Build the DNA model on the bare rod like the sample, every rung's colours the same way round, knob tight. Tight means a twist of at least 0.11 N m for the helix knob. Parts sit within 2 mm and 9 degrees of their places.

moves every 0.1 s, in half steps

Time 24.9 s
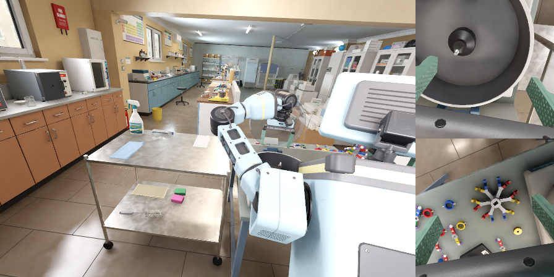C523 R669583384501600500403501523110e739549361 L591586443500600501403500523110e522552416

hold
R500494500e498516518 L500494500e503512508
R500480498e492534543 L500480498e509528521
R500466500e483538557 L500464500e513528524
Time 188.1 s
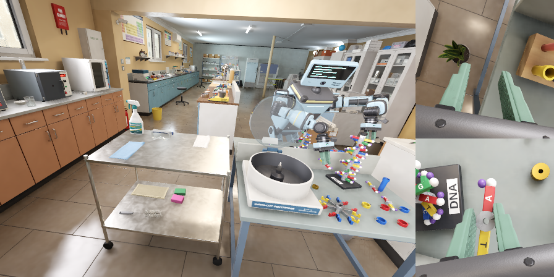C523 R688628473516588454405500468022e632566561 L800611537501592461400500499036e856548609

R505404582508486503500 L519416463512544498500e490476499
R507404582508484503500 L519412461510544497500
R510406585508482503500 L519414465510544497500
R514406587508482503500 L520418467510540497500
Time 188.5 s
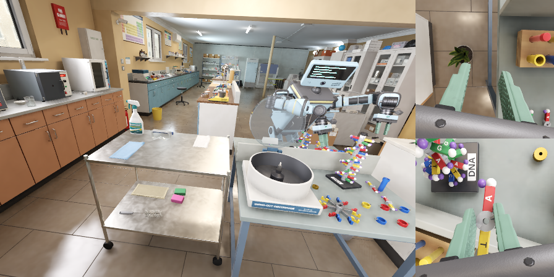C523 R689604493518590462410500457022e623557568 L805590528489595471406500534036e853543608

R518408590506480503500 L516434472508534497500
R523410592506478503500e481462525 L511450478506526497500
R529416593506474503500e489462520 L507474489502514498500
R537418594505470503500e496464515
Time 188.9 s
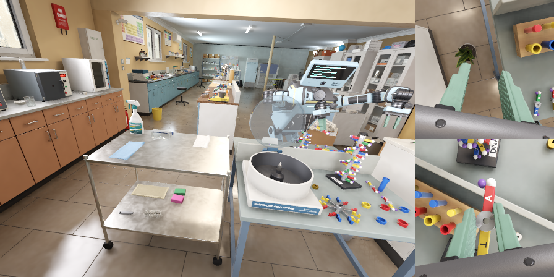C523 R693585512522592468418500443022e618550573 L807579523486597478414499552036e847540604

R545426597502466502500e501468510
R556432599502462502500e507470505
R565442596502458500500e516470498
R576450597502454498500
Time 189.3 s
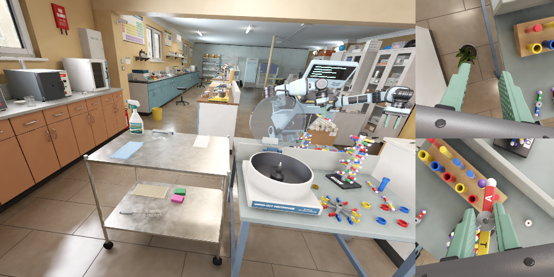C523 R702572530527593474433499426022e620543575 L807579523486596478414500552036e847540604

R585458593499450496500
R591466591497448496500
R598474586497446494500
R604478583499444492500e566478469
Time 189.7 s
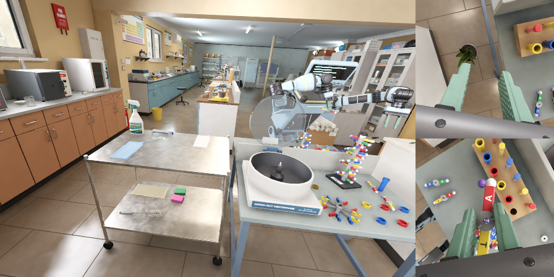C523 R720564550536592485464499407022e629538570 L807579523486596478414500552036e847540604

R607480574501444492500e572480468
R610476568499444490500e586484466
R613474561501446490500e598488466
R614470553501446490500e607492469
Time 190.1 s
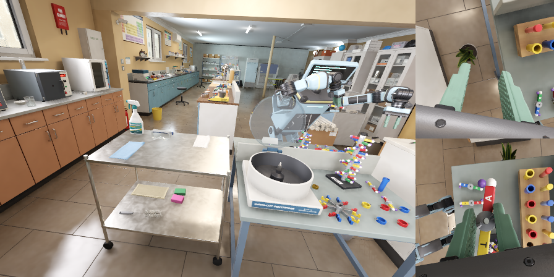C523 R746558568545589504510500400022e648534563 L807579523486597478414500552036e847541604

R607466544503450490500e608494477
R598464535503456492500
R576468526501466494500
R557474519501474494500
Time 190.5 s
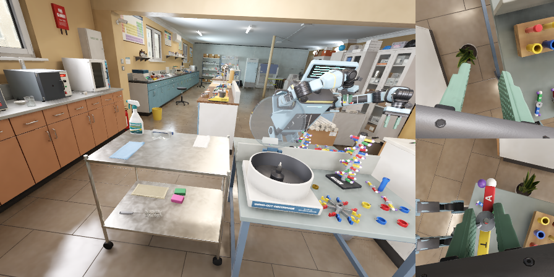C523 R767551576545587521542500409022e670533560 L807579523486596478414500552036e847541604

R530486510501486496500
hold
hold
hold
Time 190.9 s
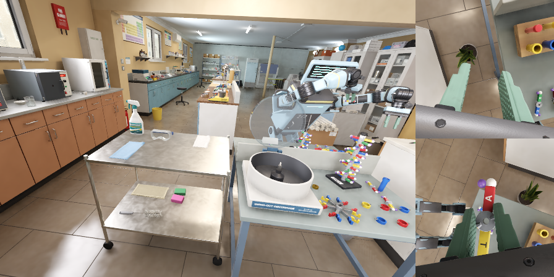C523 R771549577545586525547500412022e674533560 L807579523486596478414500552036e847540604

B500500499
B499500494
B499499484
B499499472
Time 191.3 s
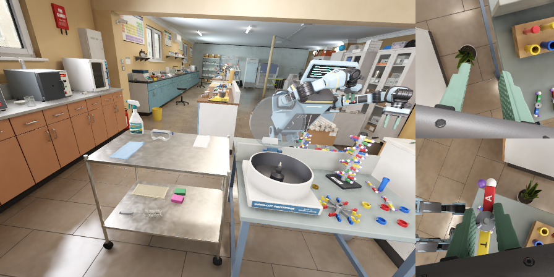C523 R770549577546586524546500411022e672533561 L806579523486596478415500553036e846541602

B499499460
B498499450
B497498441
B497497434
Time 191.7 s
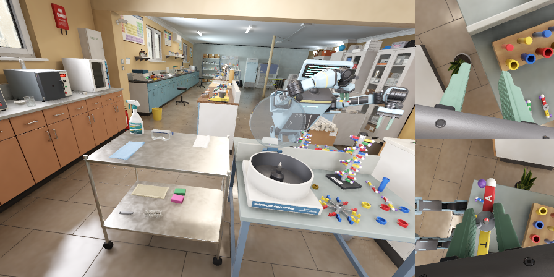C523 R755549573549586517532500405022e657533571 L782579513483596480424500565036e835541586

B497497427
B496498423
B496498421
B496498422
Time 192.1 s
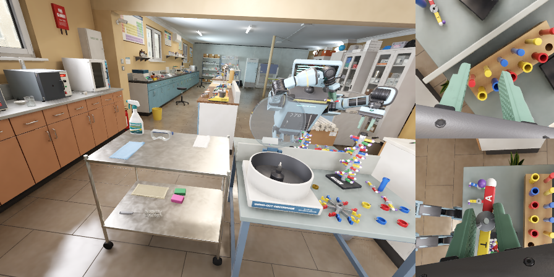C523 R732549570551586505510500401022e636533591 L745579507479597485440500580036e813541566

B497498423
B497498426
B497497431
B497498439
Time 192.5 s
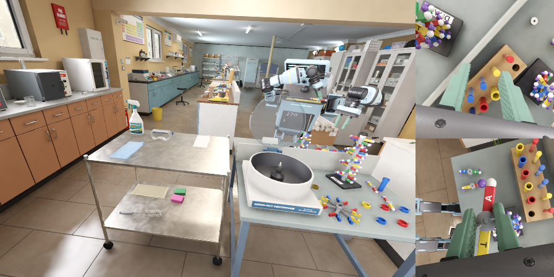C523 R712549573552586495490500400022e620533614 L712579508476597489457500590036e787540551

B498498446
L502500500500500500500 B498499456
B499499467
B499499478
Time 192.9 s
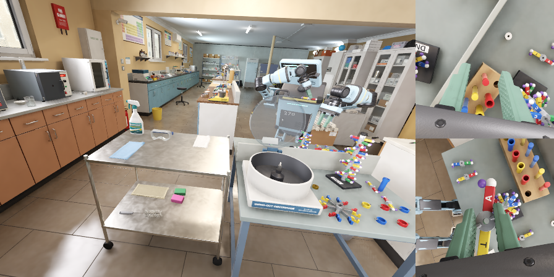C523 R697549577550586487476500403022e613533631 L688579513475597493472500596036e770540545

B499499490
hold
hold
hold
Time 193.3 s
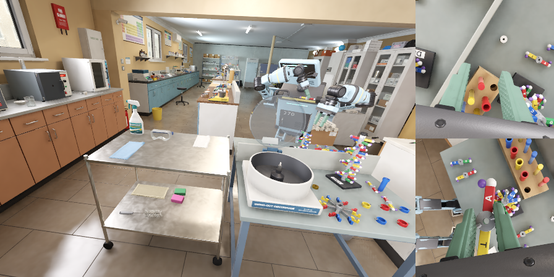C523 R694549579550586486473500404022e613533633 L683579514475597493474500597036e768540545

hold
hold
hold
hold
R515528504500504500500
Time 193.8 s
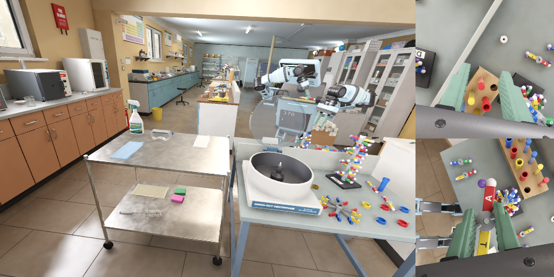C523 R694549579550586486473500404022e613533633 L683579514475597493474500597036e768540545

R529556508500506502500
R537572505500502500500
R538570497499500496500
R530560482
